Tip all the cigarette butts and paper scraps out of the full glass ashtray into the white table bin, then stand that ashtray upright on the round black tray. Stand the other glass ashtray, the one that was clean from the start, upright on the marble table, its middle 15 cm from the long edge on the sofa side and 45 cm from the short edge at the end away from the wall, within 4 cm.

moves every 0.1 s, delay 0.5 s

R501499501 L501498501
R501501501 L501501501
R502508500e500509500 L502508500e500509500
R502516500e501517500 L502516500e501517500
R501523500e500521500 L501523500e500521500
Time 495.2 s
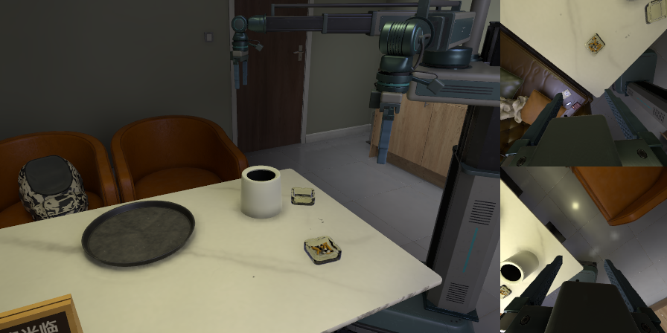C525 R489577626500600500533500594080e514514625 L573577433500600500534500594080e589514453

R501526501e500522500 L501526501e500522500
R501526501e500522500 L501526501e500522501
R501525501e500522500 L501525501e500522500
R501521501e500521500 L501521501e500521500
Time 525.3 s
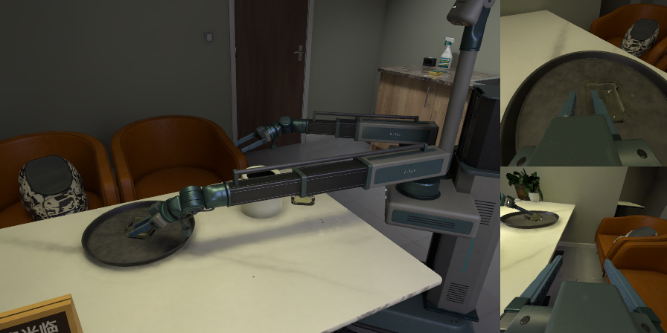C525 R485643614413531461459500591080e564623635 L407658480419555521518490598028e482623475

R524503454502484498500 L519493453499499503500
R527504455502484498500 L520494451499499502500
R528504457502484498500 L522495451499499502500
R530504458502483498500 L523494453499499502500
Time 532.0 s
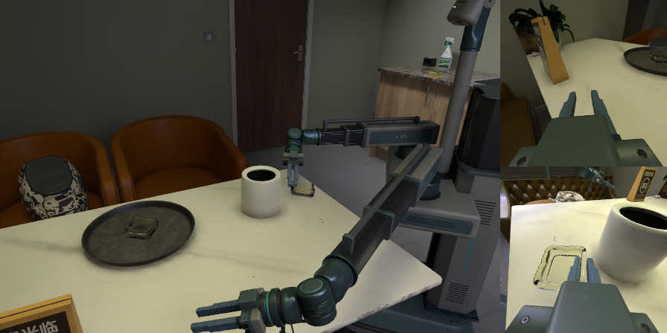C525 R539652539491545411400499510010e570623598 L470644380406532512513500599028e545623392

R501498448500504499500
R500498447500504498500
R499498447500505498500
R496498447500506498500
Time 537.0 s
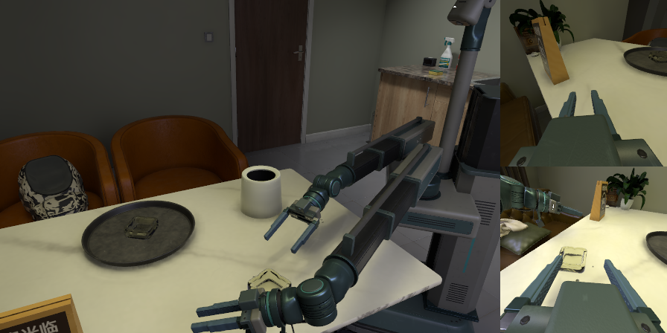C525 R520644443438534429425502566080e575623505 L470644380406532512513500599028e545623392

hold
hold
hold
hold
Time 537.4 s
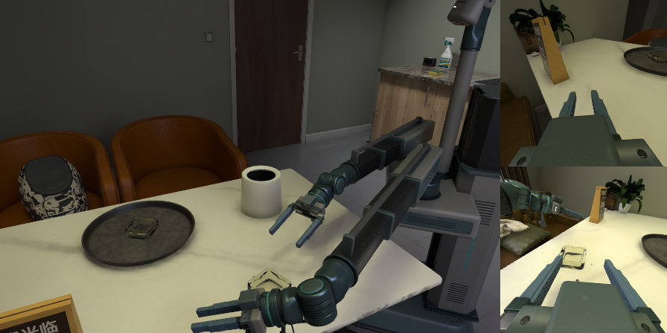C525 R523643445437532429425500566080e579623509 L470644380406532512513500599028e545623392

hold
hold
hold
hold
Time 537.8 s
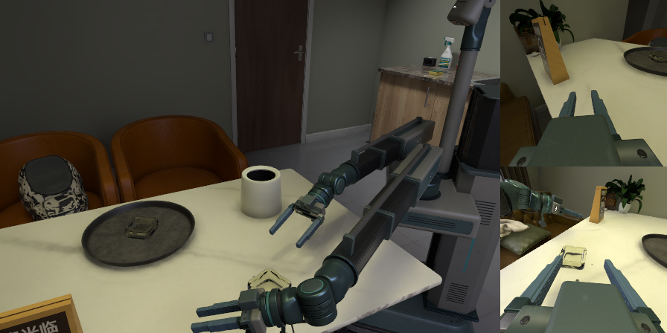C525 R523643445437532429425500566080e579623509 L470644380406532512513500599028e545623392

hold
hold
hold
hold
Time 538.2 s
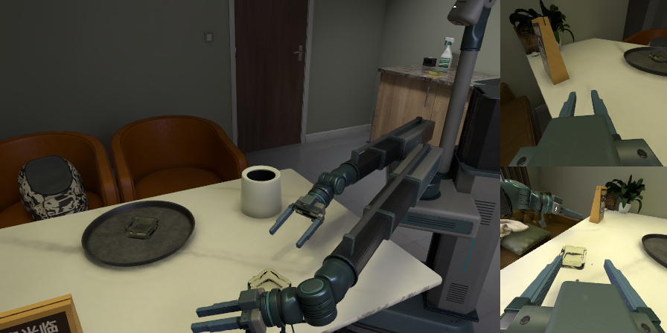C525 R523643445437532429425500566080e579623509 L470644380406532512513500599028e545623392

done
